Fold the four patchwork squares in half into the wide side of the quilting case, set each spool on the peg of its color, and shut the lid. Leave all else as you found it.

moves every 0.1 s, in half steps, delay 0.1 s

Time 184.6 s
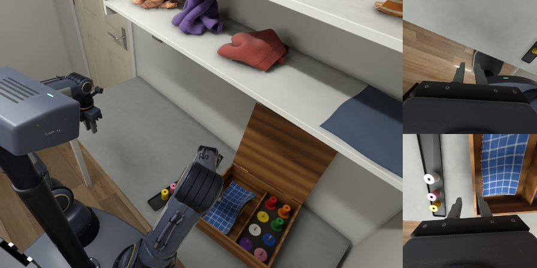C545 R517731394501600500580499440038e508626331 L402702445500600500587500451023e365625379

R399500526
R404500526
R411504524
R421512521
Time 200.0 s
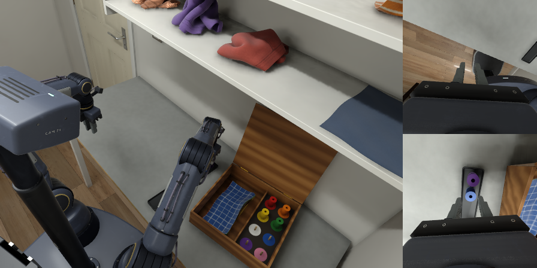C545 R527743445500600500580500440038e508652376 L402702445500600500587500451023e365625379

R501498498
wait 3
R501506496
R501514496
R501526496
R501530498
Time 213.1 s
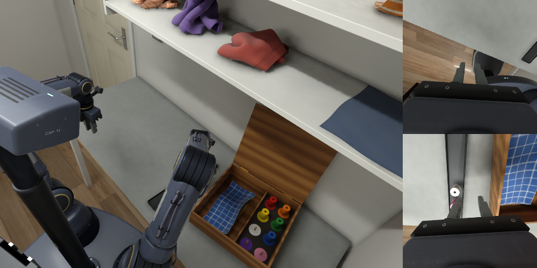C545 R511732415501600499580499440038e505631349 L402702445500600500587500451023e365625379

R464536525
R479538514
R491532505
R498524501
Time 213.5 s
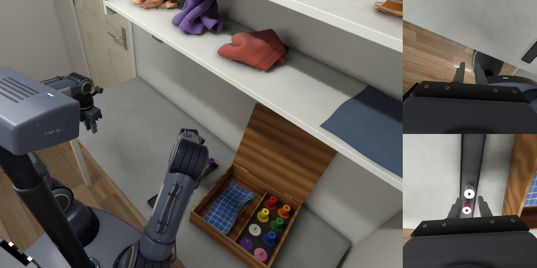C545 R503739421500600499580499440038e502634358 L402702446500600500587500451023e365625379

R499514498
R499506498
hold
hold
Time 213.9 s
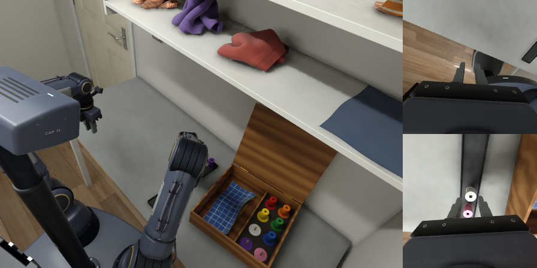C545 R503743421500600500580500440038e502635360 L402702445500600500587500451023e365625379

hold
hold
R501498498
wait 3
R501506498
R501514496
R503526495
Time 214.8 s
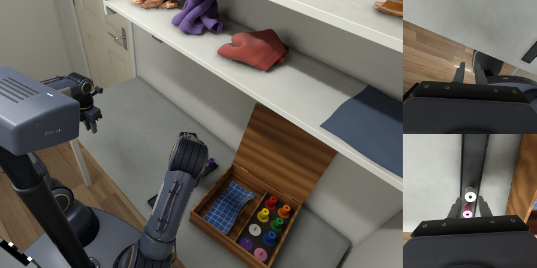C545 R503744421500600500580500440038e502636360 L402702445500600500587500451023e365625379

R501530498
R501534498
R501532498
R501528498
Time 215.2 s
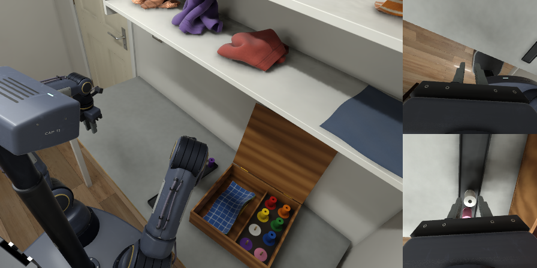C545 R503750421500600499580499440038e502638363 L402702445500600500587500451023e365625379

R499520498
hold
R499502498
hold
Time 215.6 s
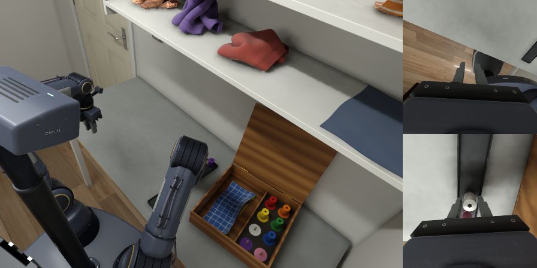C545 R503754421500600500580500440038e502640365 L402702445500600500587500451023e365625379

hold
R499498498500500500495
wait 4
R501500498500500500495
hold
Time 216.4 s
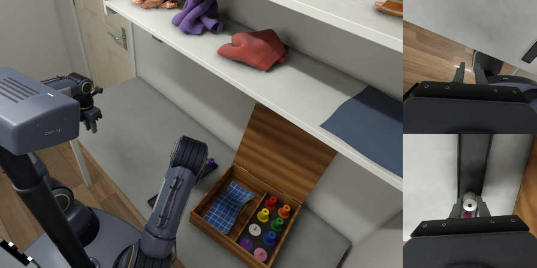C545 R503754421500600500580499440033e502640366 L402702445500600500587500451023e365625379

R501500498500500500495
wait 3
R499500498500500500505
hold
hold
R499494498
R499488498
